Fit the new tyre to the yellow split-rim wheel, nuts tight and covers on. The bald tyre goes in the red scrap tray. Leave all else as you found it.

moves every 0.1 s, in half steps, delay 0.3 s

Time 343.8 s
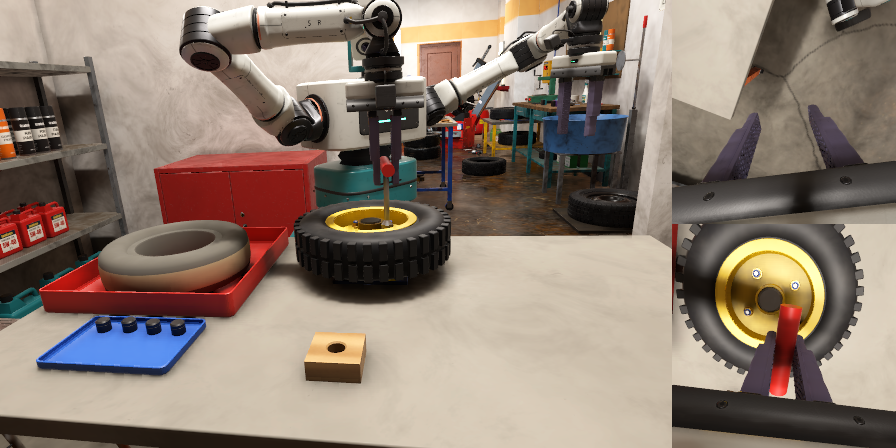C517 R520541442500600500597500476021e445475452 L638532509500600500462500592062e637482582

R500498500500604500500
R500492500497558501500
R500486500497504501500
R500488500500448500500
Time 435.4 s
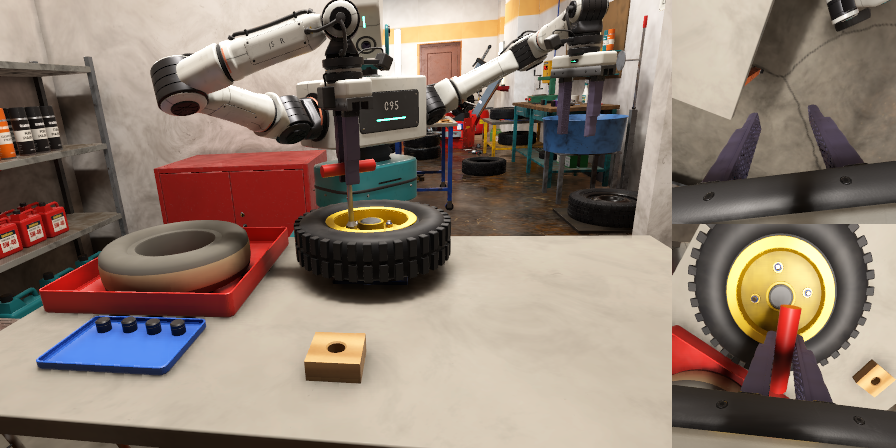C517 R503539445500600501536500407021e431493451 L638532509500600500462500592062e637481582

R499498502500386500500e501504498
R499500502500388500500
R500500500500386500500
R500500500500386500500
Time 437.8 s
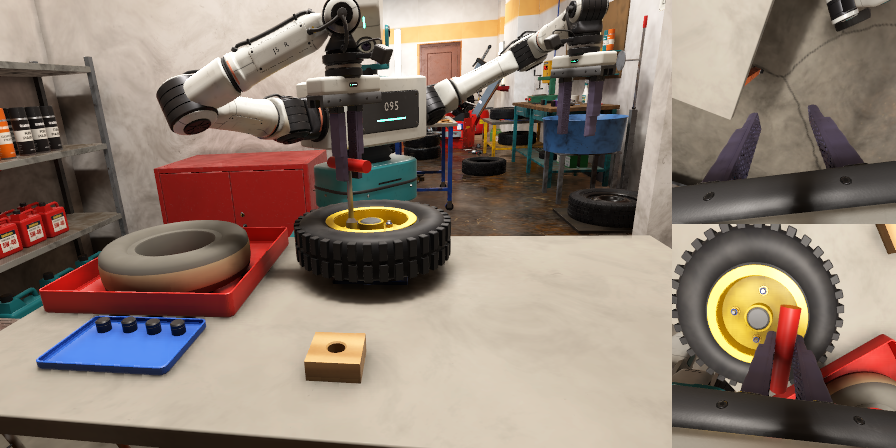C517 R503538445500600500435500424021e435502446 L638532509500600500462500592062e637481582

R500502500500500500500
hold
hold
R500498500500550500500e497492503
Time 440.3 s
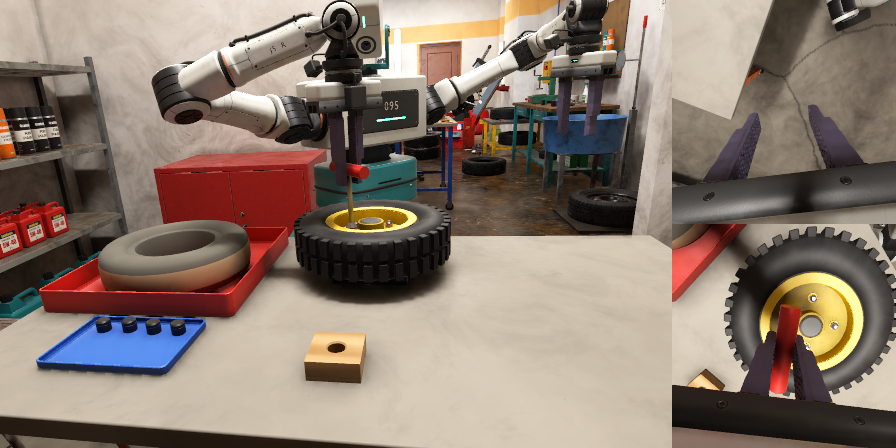C517 R503540445500600500591500541021e432497449 L638532508500600500462500592062e637481582

R500498500500566500500e496490505
R500498500498566499500
R500498500498566499500
R500498500500566500500
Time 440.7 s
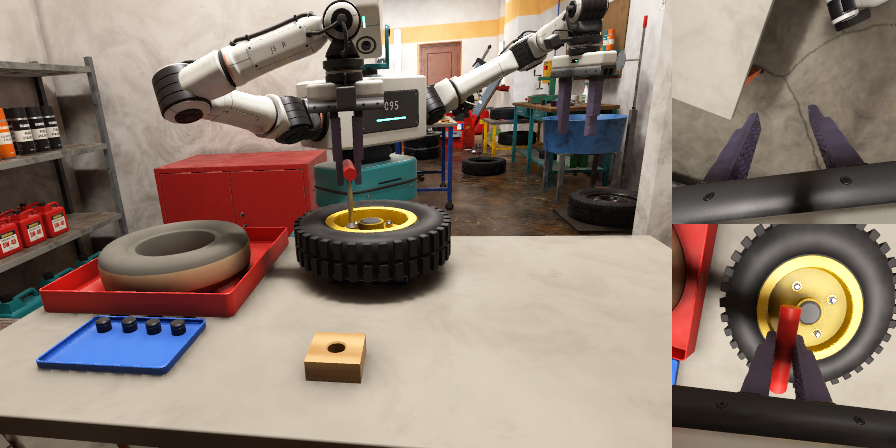C517 R503540445500600500600500490021e432496449 L638532509500600500462500592062e637481582

R500498500500566500500
R500498500500562500500
R500498500500538500500
hold
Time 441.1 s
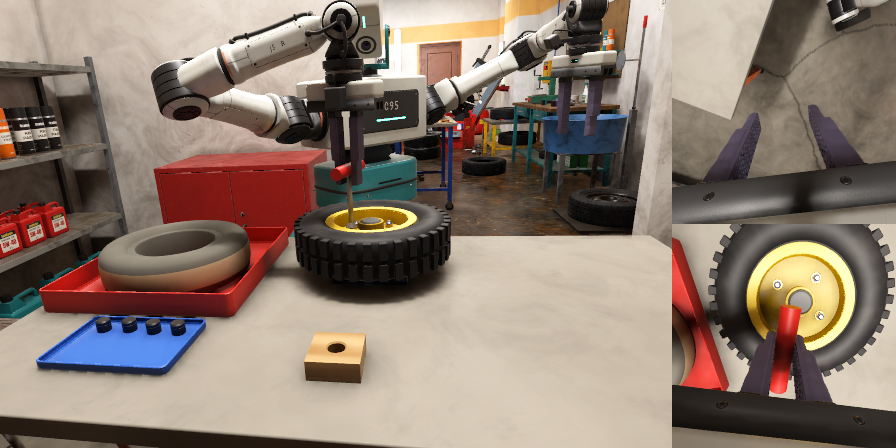C517 R503540445500600500582500443021e432495450 L638532509500600500462500592062e637481582

hold
hold
hold
hold
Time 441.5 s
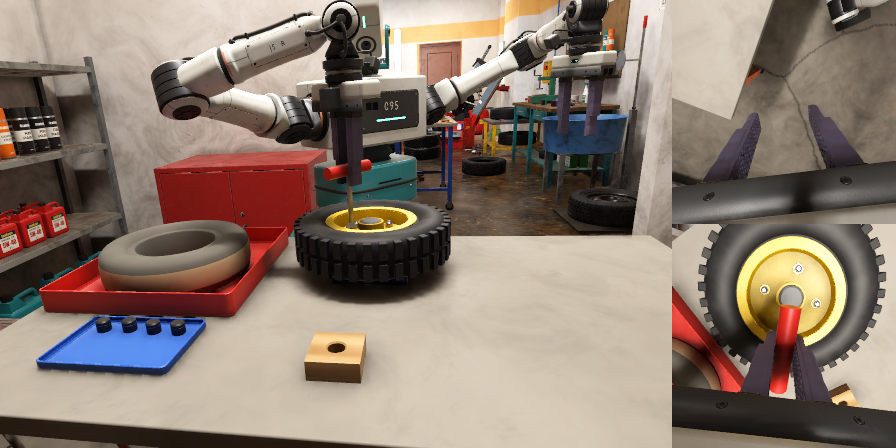C517 R503540445500600500567500426021e432495450 L638532509500600500462500592062e637481582

hold
R502498501
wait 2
R500498500
R500494500500498500500
R500486500500492500500
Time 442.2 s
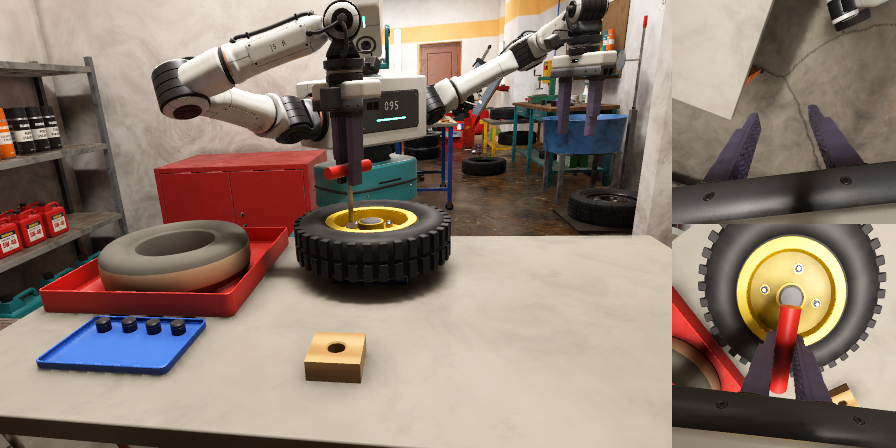C517 R503540445500600500567500426021e432495450 L638532509500600500462500592062e637481582

R500484500500466500500
R499492502500422500500e497498501
R499500502500394500500
R500500500500388500500
R500498500500388500500
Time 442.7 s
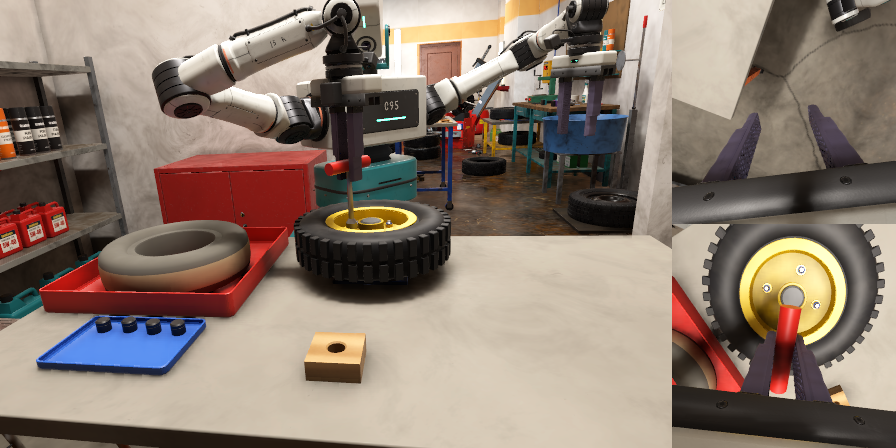C517 R503538445500600500575500434021e432494449 L638532509500600500462500592062e637481582

R500498500500388500500e501504498
R500500500500386500500
R500500500500386500500
R498500499499386502500e501502498
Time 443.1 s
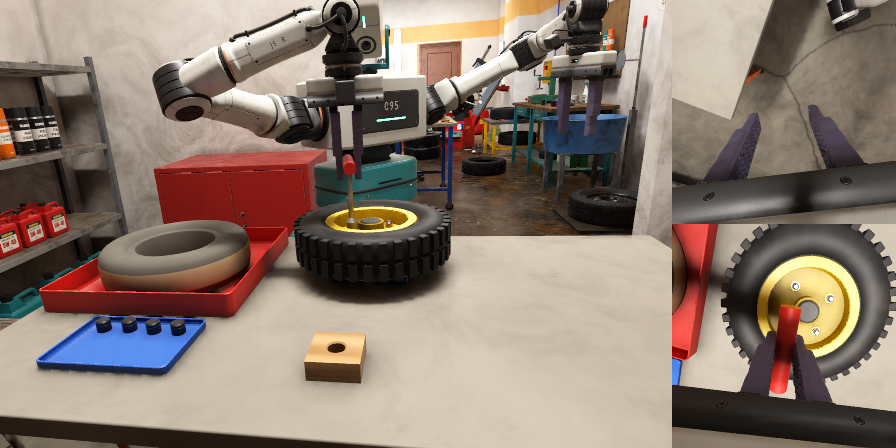C517 R503538445500600500599500512021e433496449 L638532509500600500462500592062e637481582

R498498499497386501500
R500498500498386499500
R500500500500386500500
R501500498500386500500
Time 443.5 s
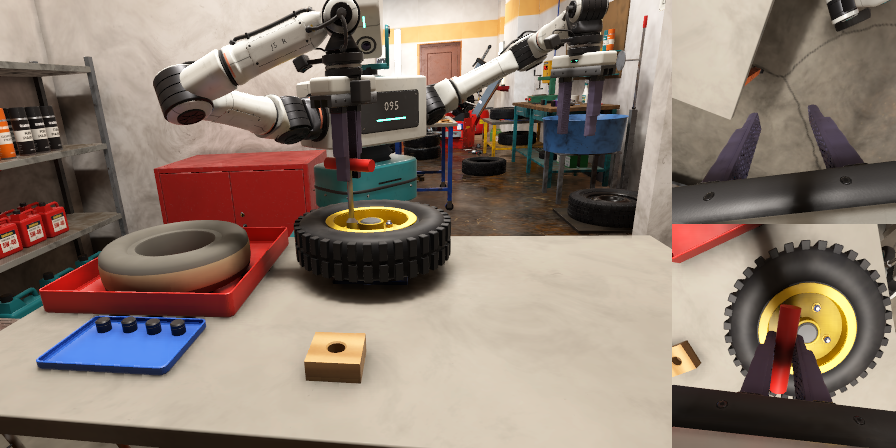C517 R503538445500600500544500590021e433497448 L638532509500600500462500592062e637481582

R503498499500388500500e503504497
R500498500500388500500
R500498500500386500500
R500500500500386500500e503502499
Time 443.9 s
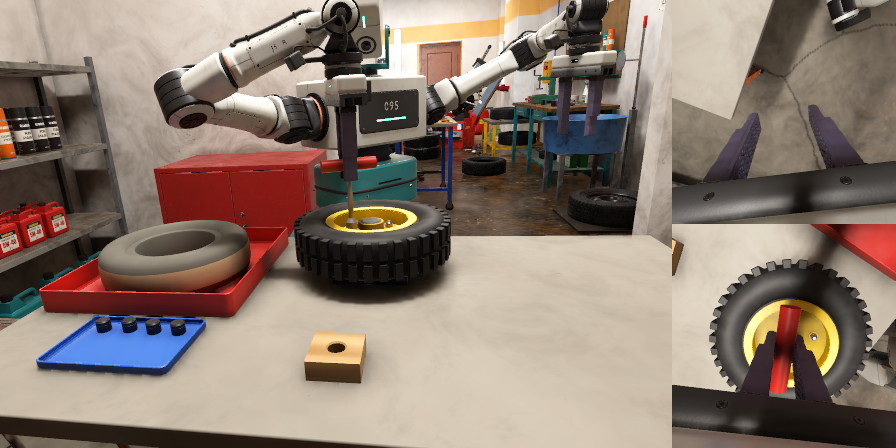C517 R503538445500600500459500591021e434499447 L638532509500600500462500592062e637481582

R502500501500386500500
R502498501498386499500
R500498500498386499500
R500500500500386500500e501504498
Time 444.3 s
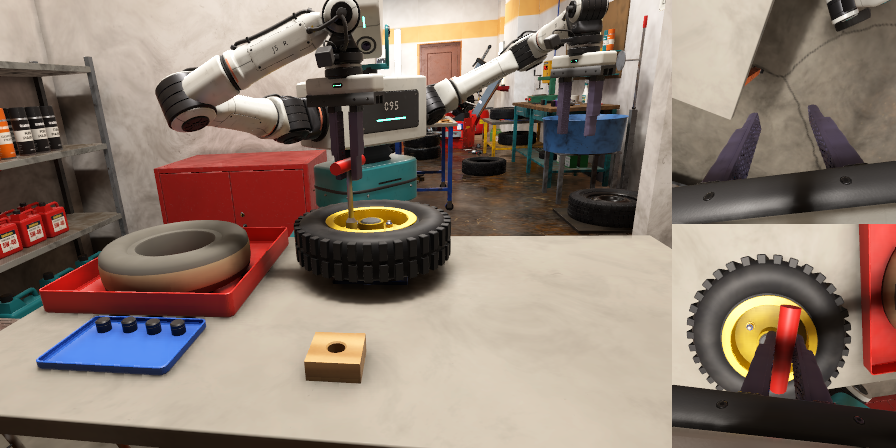C517 R503538445500600500404500527021e434500447 L638532509500600500462500592062e637481582

R500500500500386500500
R500498500500386500500
R499498502500386500500
R502502501500414500500e500500500
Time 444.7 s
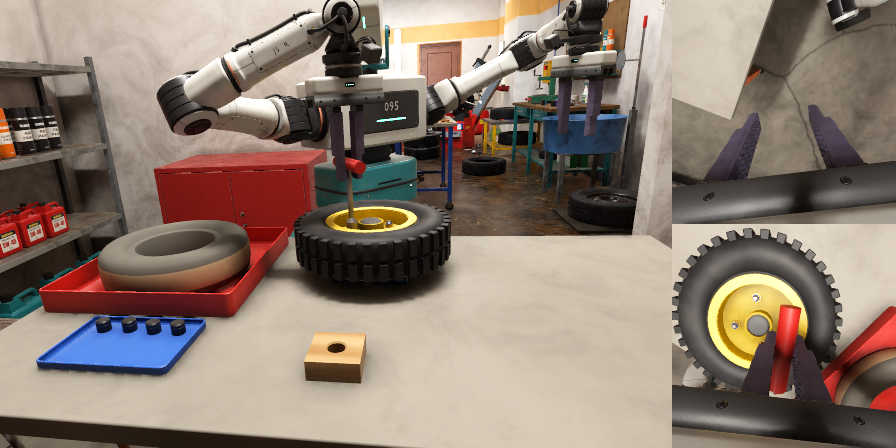C517 R503538445500600500412500453021e435501446 L638532509500600500462500592062e637481582

R500510500500460500500
R499510502500490500500
hold
R500500500500500500500
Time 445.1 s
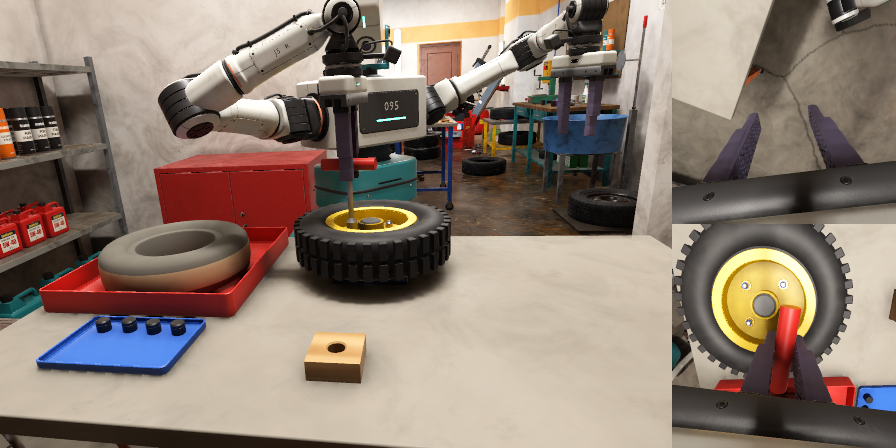C517 R504538445500600500475500403021e435503446 L638532509500600500462500592062e637481582

hold
hold
R500498500500542500500
R502496501500586500500
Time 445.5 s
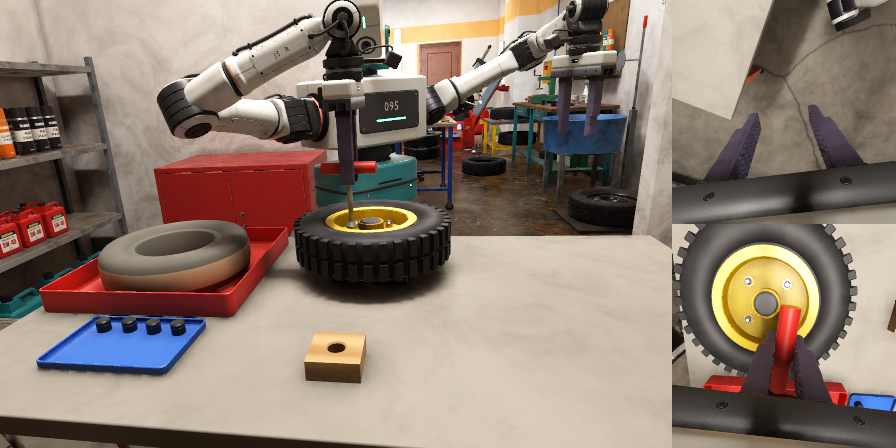C517 R503540445500600500477500403021e435503446 L638532509500600500462500592062e637481582

R502494501500600500500
R500496500500600500500
R500498500501600498500
R500498500501602498500e496490505
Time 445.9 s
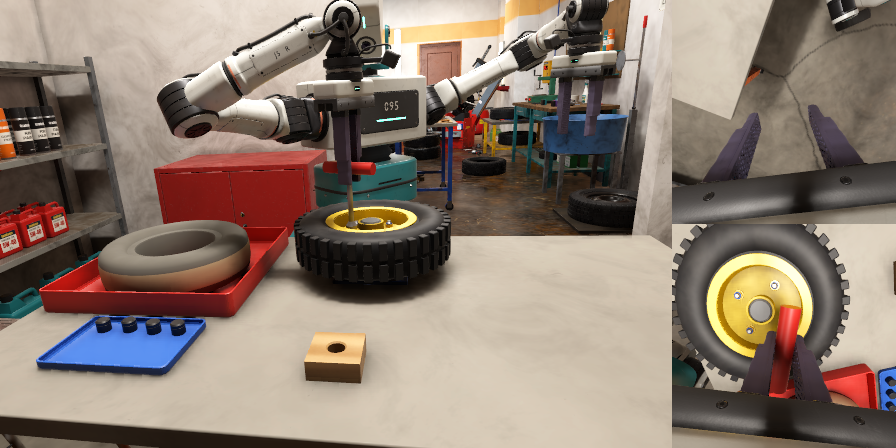C517 R503539445500600500439500421021e435503446 L638532508500600500462500592062e637481582

R500498500500602500500
R500498500500604500500
R500498500500606500500
R500498500500602500500e497492503
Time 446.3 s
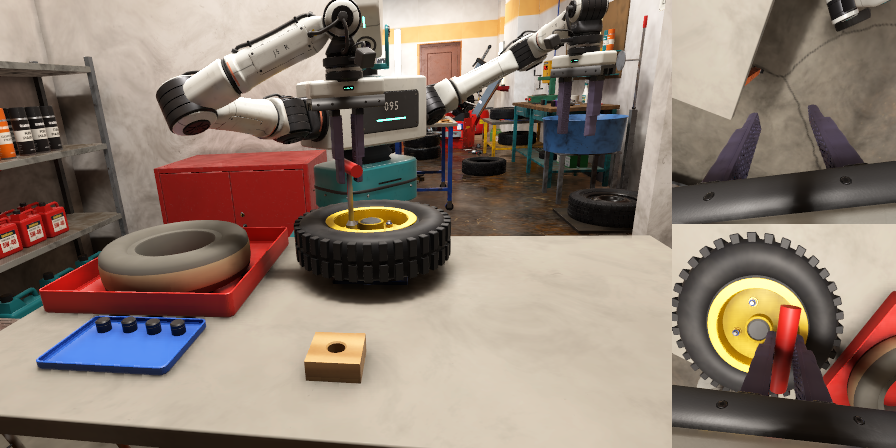C517 R503539445500600500400500494021e434501447 L638532508500600500462500592062e637481582

R500498500500482500500
R500498500500444500500
hold
hold
